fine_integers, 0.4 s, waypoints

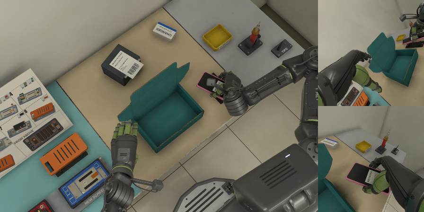R 430 -251 97, 39 13 -91, 33 -94 1, 67, tips 14 6 125, 24 87 126, 6 88 125, -10 41 56, -22 42 51. L 417 148 253, 29 -30 -91, -70 58 -42, 96, tips 15 12 123, 21 -106 124, 4 -106 125, -13 -107 122, -28 -104 102. Base. Camera 122 265 1360, 29 -22 -93, -64 -77 -2
43008,-25120,9698,-29636,-5129,-6426,6680,1432,576,12455,2408,8742,12553,643,8770,12536,-1021,4105,5633,-2181,4187,5083,41699,14767,25261,-12378,26632,-6098,9600,1503,1197,12309,2111,-10565,12424,399,-10619,12530,-1255,-10690,12154,-2815,-10437,10222,0,0,0

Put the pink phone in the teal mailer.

43162,-20688,10820,-27994,-9431,-6062,5236,1581,2516,12355,2272,7752,12544,622,7699,12412,-1012,4300,5553,-2145,4191,5047,41712,14796,25259,-12382,26633,-6096,9600,1501,1195,12309,2112,-10563,12425,399,-10616,12531,-1257,-10692,12153,-2816,-10435,10223,-11,-27,0
